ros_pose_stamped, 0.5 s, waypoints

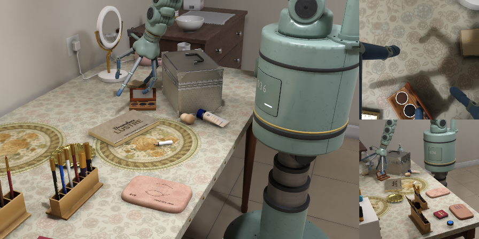R 437 -429 80, 29 -32 -90, -88 27 -38, 106, tips 0 -59 191, 138 -45 165, 35 48 191, -35 48 191, -139 -45 165. Camera 782 927 623, -33 -83 -45, -93 36 1
pose: {position: {x: 0.4365, y: -0.4287, z: 0.0804}, orientation: {x: -0.564, y: 0.795, z: -0.221, w: 0.027}}
gripper: {position: 0.1061}
thumb: {thumb_x: 0.0000, thumb_y: -0.0586, thumb_z: 0.1911}
index: {index_x: 0.1383, index_y: -0.0449, index_z: 0.1653}
middle: {middle_x: 0.0350, middle_y: 0.0481, middle_z: 0.1912}
ring: {ring_x: -0.0350, ring_y: 0.0482, ring_z: 0.1911}
little: {little_x: -0.1388, little_y: -0.0451, little_z: 0.1652}

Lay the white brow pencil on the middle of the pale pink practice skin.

pose: {position: {x: 0.4447, y: -0.4150, z: 0.1121}, orientation: {x: -0.584, y: 0.782, z: -0.218, w: 0.022}}
gripper: {position: 0.0749}
thumb: {thumb_x: 0.0000, thumb_y: -0.0413, thumb_z: 0.1912}
index: {index_x: 0.1380, index_y: -0.0452, index_z: 0.1658}
middle: {middle_x: 0.0250, middle_y: 0.0340, middle_z: 0.1912}
ring: {ring_x: -0.0248, ring_y: 0.0338, ring_z: 0.1911}
little: {little_x: -0.1388, little_y: -0.0449, little_z: 0.1653}
